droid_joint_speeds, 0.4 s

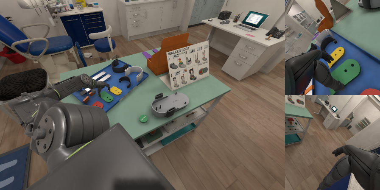R joints -50 74 64 120 78 -70 14, 407 -451 322, 0 0 -100, 100 2 0, 81, tips 13 -11 103, 20 89 104, 5 90 105, -9 33 55, -18 32 50. L joints 131 122 -144 73 101 -37 -43, 271 661 60, 0 0 -100, -99 -17 0, 70, tips 13 2 105, 20 -81 105, 5 -81 105, -8 -33 56, -18 -32 50. Torso joints 849. Base. Head 48 49. Camera 103 58 676, 44 49 -76, 74 -67 0

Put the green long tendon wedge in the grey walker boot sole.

[0.00, 0.00, 0.00, 0.00, 0.00, 0.00, 0.00, 0.00, 0.000, 0.000, 0.000, 0.000, 0.000, 0.000, 0.000, 0.000, 0.000, 0.000, 0.000, 0.000, 0.000, 0.000, 0.000, 0.61, 0.30, -0.09, -0.30, -0.40, -0.23, -0.22, 0.13, 0.000, 0.000, 0.000, 0.000, 0.000, 0.000, 0.000, 0.000, 0.000, 0.000, 0.000, 0.000, 0.000, 0.000, 0.000, -0.002, 0.000, 0.000, 0.000, 0.00, 0.00]
